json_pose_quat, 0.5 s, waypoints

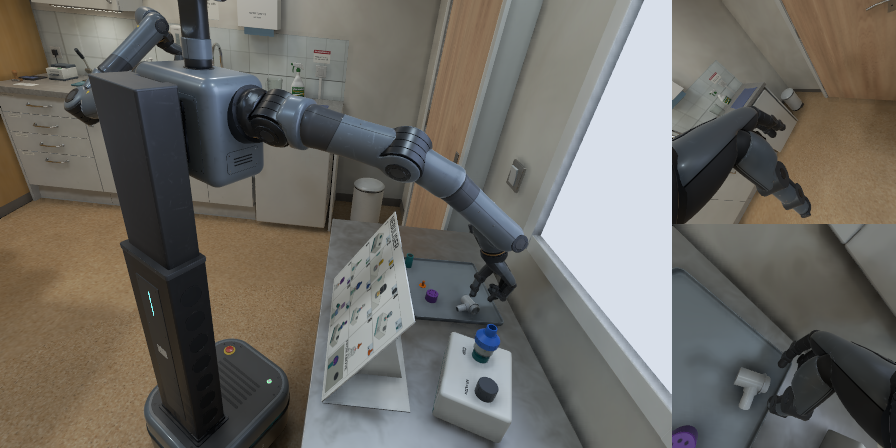R 400 -712 879, -24 19 -95, 54 -79 -29, 28, tips 17 16 123, 26 77 125, 6 44 75, -13 40 67. L 343 494 1264, 0 0 -100, -100 0 0, 96, tips 17 13 122, 29 -106 123, 6 -107 125, -18 -107 121. Base. Camera -501 -783 1526, 72 47 -50, 59 -81 8
{"right": {"position": [0.400, -0.712, 0.879], "rotation": [0.127, -0.943, -0.296, 0.085], "gripper": 0.028, "thumb": [0.017, 0.016, 0.123], "index": [0.026, 0.077, 0.125], "middle": [0.006, 0.044, 0.075], "ring": [-0.013, 0.040, 0.067]}, "left": {"position": [0.343, 0.494, 1.264], "rotation": [0.000, 0.707, -0.707, 0.000], "gripper": 0.096, "thumb": [0.017, 0.013, 0.122], "index": [0.029, -0.106, 0.123], "middle": [0.006, -0.107, 0.125], "ring": [-0.018, -0.107, 0.121]}, "base": [0.000, 0.000, 0.000]}

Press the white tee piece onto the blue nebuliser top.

{"right": {"position": [0.401, -0.711, 0.870], "rotation": [0.127, -0.937, -0.314, 0.086], "ring": [-0.013, 0.040, 0.066]}, "left": {"position": [0.344, 0.494, 1.264]}}
